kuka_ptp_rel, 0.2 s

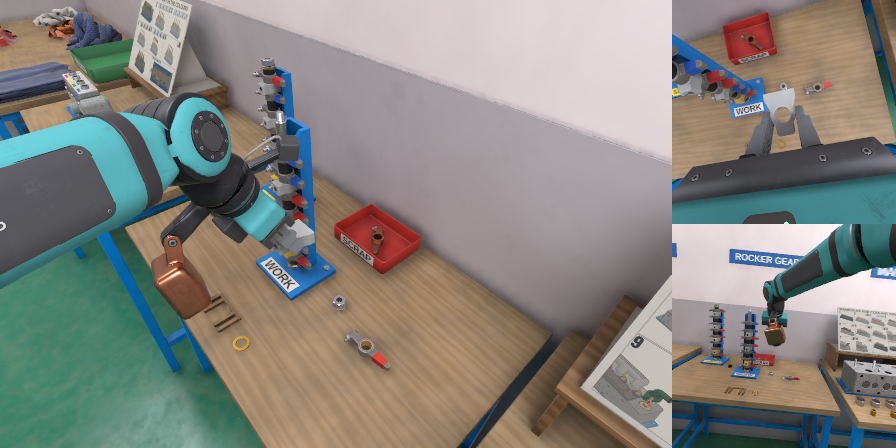R joints -35 -10 111 -18 54 -144, 575 291 258, 49 5 -87, 10 -100 0, 31. Base. Camera 406 -83 633, 43 63 -65, 82 -57 0

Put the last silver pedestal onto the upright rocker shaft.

PTP_REL {A1 -0.74, A2 1.43, A3 -5.71, A4 0.45, A5 4.31, A6 -0.67}
GRIP(0.0)
